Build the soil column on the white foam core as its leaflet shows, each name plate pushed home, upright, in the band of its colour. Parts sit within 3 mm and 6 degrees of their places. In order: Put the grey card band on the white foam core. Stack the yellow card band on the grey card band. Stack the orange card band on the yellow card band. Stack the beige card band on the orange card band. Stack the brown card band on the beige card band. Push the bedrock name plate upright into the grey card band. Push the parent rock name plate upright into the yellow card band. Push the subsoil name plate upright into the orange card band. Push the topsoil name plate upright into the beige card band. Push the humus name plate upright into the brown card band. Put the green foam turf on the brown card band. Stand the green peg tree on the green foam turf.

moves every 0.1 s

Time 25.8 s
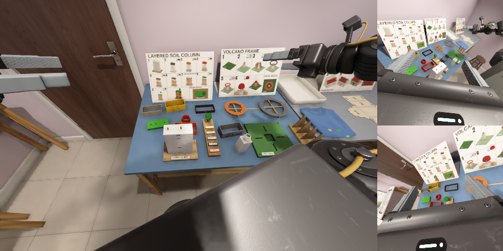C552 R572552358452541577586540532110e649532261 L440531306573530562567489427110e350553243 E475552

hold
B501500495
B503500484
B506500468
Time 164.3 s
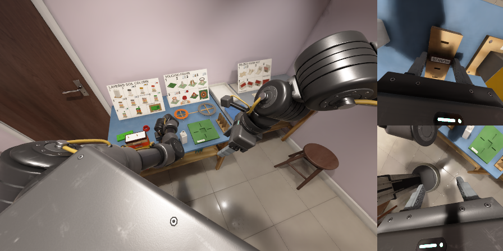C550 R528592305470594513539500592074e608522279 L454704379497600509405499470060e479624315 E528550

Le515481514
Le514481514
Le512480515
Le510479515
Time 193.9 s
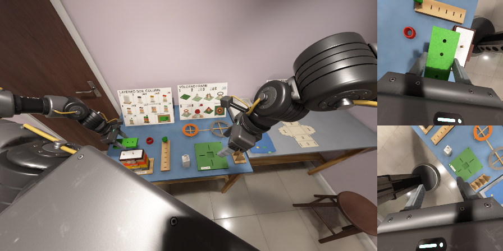C550 R528592305470594513539500592074e608522279 L410654344534594502508500400057e359546305 E528550

hold
L507501489
L515502478
L519503470501499500500
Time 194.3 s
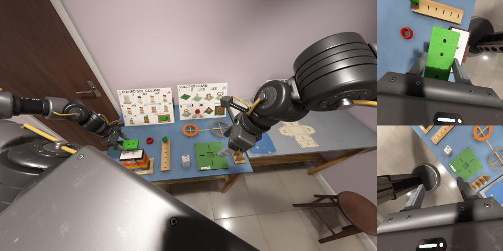C550 R528592305470594513539500592074e608522279 L412655342534594502508499400057e359546305 E528550

L519504470
L514506479500499499500
L506509491
L502512498
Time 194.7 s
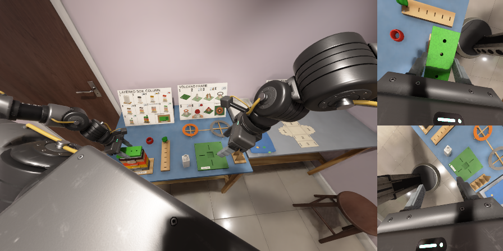C550 R528592305470594513539500592074e608522279 L418657332535594503510500400057e359546306 E528550

L500514500
L500509500
hold
hold
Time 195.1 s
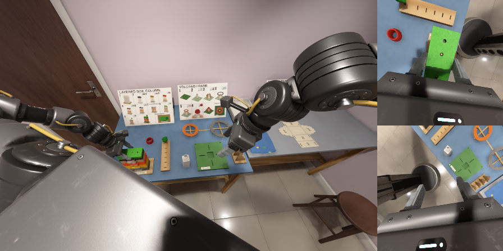C550 R528592305470594513539500592074e608522279 L418661332535594503510500400057e359549307 E528550

L500500500500500500517
hold
hold
L500500500
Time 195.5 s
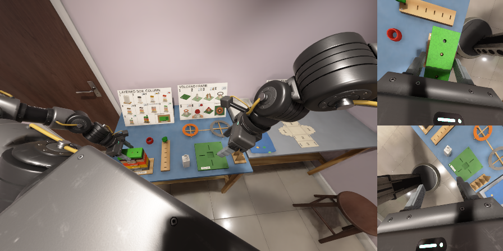C550 R528592305470594513539500592074e608522279 L418661332535594503510500400064e359549307 E528550

hold
hold
hold
hold
L495486500
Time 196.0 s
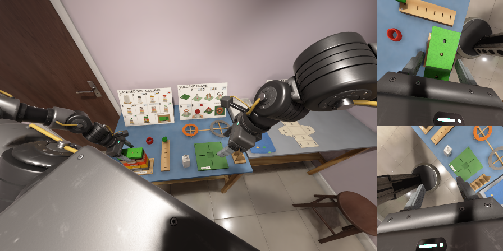C550 R528592305470594513539500592074e608522279 L418661332535594503510500400074e359549307 E528550

L491474500500499500500
L495474503498492500500
L503483507495486500497
L508492510493482499500
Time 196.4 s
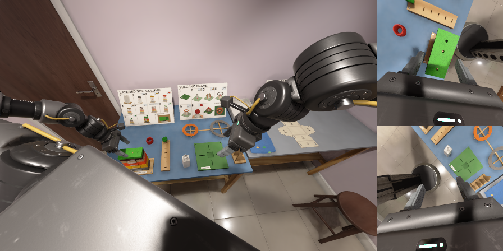C550 R528592305470594513539500592074e608522279 L417652334534594504523496403073e358543303 E528550

L509497512493481499500
L509499512493481499497
L509498512493481499500
L510499511493481499497
